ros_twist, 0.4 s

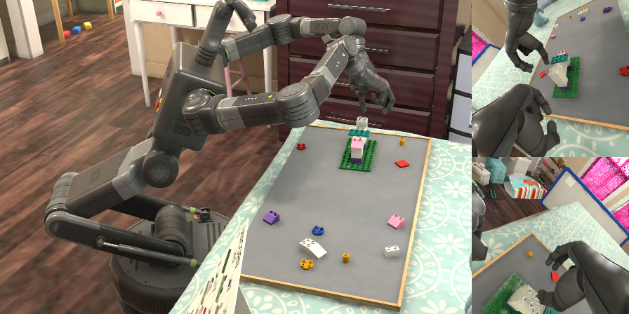R 658 -170 155, 0 -1 -100, 98 -20 0, 44, tips 15 17 124, 24 77 125, 5 76 125, -10 40 61, -22 40 56. L 640 -8 135, -8 -2 -100, -22 97 0, 3, tips 18 -34 106, 18 -61 108, 7 -43 74, -10 -40 66, -22 -39 60. Base. Camera 147 -1902 1000, 4 87 -49, 100 -7 -5

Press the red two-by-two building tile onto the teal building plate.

right_twist: {linear: {x: 0.144, y: -0.058, z: -0.100}, angular: {x: 0.02, y: 0.01, z: 0.87}}
right_gripper: {position: 0.044}
right_thumb: {thumb_x: 0.000, thumb_y: 0.000, thumb_z: 0.000}
right_index: {index_x: 0.000, index_y: 0.000, index_z: 0.000}
right_middle: {middle_x: 0.003, middle_y: 0.000, middle_z: 0.000}
right_ring: {ring_x: 0.000, ring_y: 0.001, ring_z: 0.006}
right_little: {little_x: 0.000, little_y: -0.001, little_z: 0.003}
left_twist: {linear: {x: 0.001, y: -0.001, z: -0.001}, angular: {x: 0.00, y: 0.00, z: 0.00}}
left_gripper: {position: 0.003}
left_thumb: {thumb_x: 0.000, thumb_y: 0.000, thumb_z: 0.000}
left_index: {index_x: 0.000, index_y: 0.000, index_z: 0.000}
left_middle: {middle_x: 0.000, middle_y: 0.000, middle_z: 0.000}
left_ring: {ring_x: 0.000, ring_y: 0.000, ring_z: 0.000}
left_little: {little_x: 0.000, little_y: 0.000, little_z: 0.000}
cmd_vel: {linear: {x: 0.000, y: 0.000}, angular: {z: 0.000}}
